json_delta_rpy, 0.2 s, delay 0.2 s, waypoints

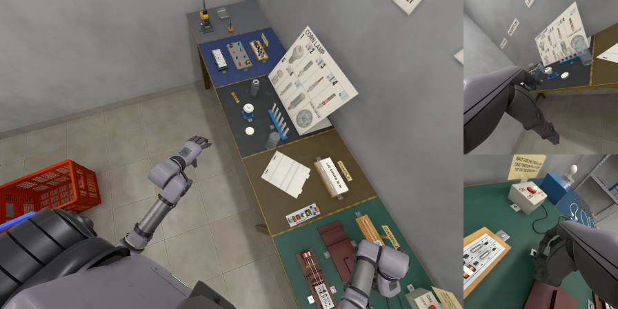R 341 -583 19, 0 0 -100, -56 -83 0, 2, tips 15 34 108, 22 57 109, 5 44 68, -11 40 60, -27 38 55. L 380 290 160, 34 0 -94, -94 0 -34, 96, tips 15 12 123, 26 -105 124, 5 -106 125, -16 -106 122, -40 -102 103. Base. Camera 208 29 885, 31 19 -93, 52 -85 0

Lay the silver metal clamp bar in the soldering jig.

{"right": {"position": {"x": -0.2, "y": 0.5, "z": 14.8}, "rotation": {"roll": -0.6, "pitch": 0.4, "yaw": 0.0}, "grip": 0.00, "thumb": {"thumb_x": 1.4, "thumb_y": 7.0, "thumb_z": -2.9}, "index": {"index_x": -1.0, "index_y": -7.9, "index_z": -4.2}, "middle": {"middle_x": 0.0, "middle_y": 0.0, "middle_z": -2.6}, "ring": {"ring_x": 0.0, "ring_y": 1.1, "ring_z": -2.7}, "little": {"little_x": 0.0, "little_y": 0.5, "little_z": -1.6}}, "left": {"position": {"x": -0.1, "y": 0.0, "z": 0.0}, "thumb": {"thumb_x": -0.1, "thumb_y": -0.1, "thumb_z": 0.0}, "index": {"index_x": 0.0, "index_y": 0.1, "index_z": 0.0}, "middle": {"middle_x": 0.0, "middle_y": 0.1, "middle_z": 0.0}}, "base": {"forward": -0.1, "left": 0.0, "turn_left": 0.0}}
